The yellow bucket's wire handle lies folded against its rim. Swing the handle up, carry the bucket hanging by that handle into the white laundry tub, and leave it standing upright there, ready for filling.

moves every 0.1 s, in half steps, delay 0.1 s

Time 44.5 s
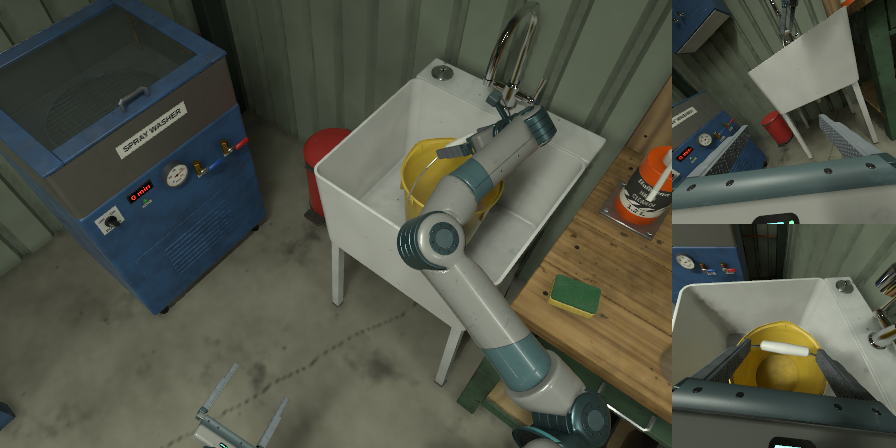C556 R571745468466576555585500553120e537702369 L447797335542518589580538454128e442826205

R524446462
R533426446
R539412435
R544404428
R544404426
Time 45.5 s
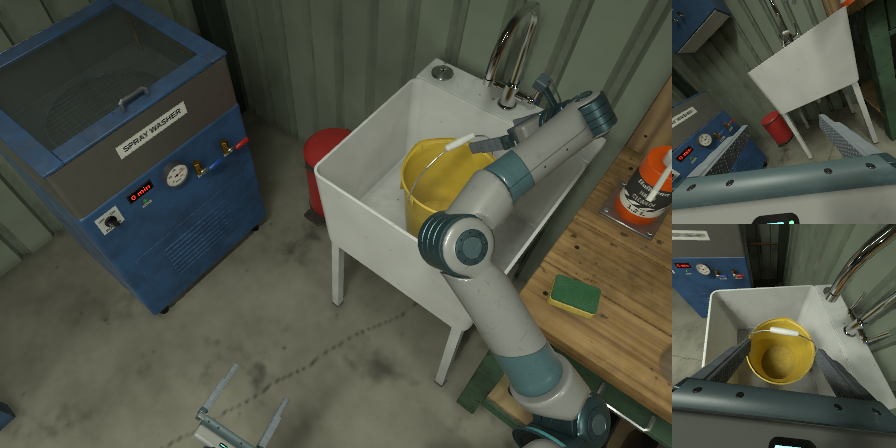C556 R583718448465576555585500553120e544685357 L447797335542518589580538454128e442826205

hold
hold
hold
hold
hold
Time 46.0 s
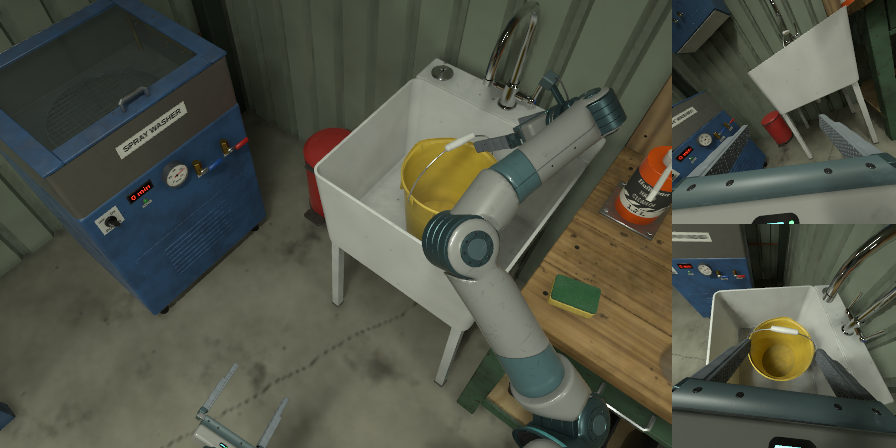C556 R584715446465576555585500553120e545683356 L447797335542518589580538454128e442826205

hold
hold
hold
hold
hold
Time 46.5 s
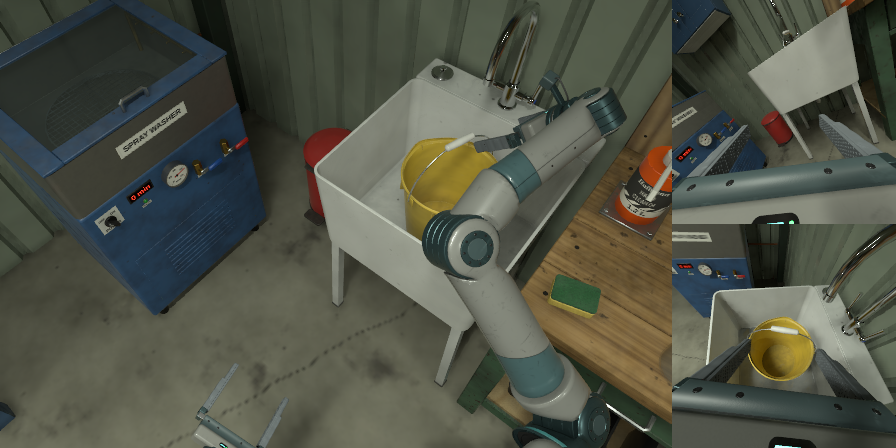C556 R584715446465576555585500553120e545683356 L447797335542518589580538454128e442826205

done
